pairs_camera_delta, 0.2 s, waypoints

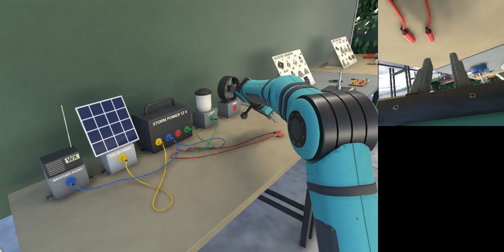R 391 -36 1069, 67 50 56, -40 -39 83, 30. Camera 500, -9 -92 -39

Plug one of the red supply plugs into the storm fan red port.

position x=+11 y=+20 z=+2 rotation rx=-1.5 ry=+6.5 rz=-3.5
